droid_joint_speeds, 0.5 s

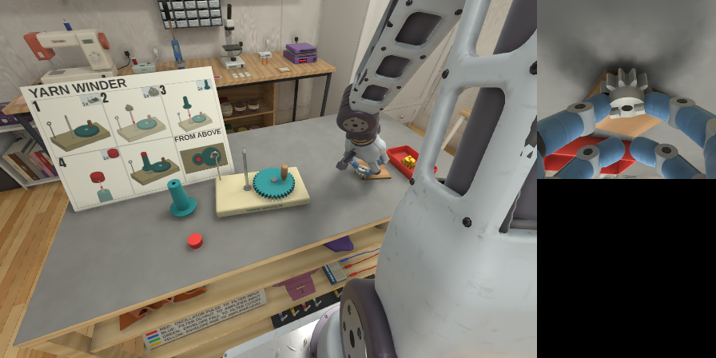R joints 24 13 137 -75 25 27, 681 -273 44, 17 -52 -84, 95 31 0, 22, tips 18 -18 146, 18 20 146, -18 10 143, -18 -9 143. Torso joints 314. Camera 318 162 451, 68 -24 -69, -34 -94 0

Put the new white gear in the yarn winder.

[0.00, -0.14, -0.05, 0.38, 0.07, -0.42, 0.94, 0.000, 0.003, 0.001, 0.000, -0.004, 0.001, 0.000, 0.000, 0.000, 0.000, 0.002, 0.002, 0.000]
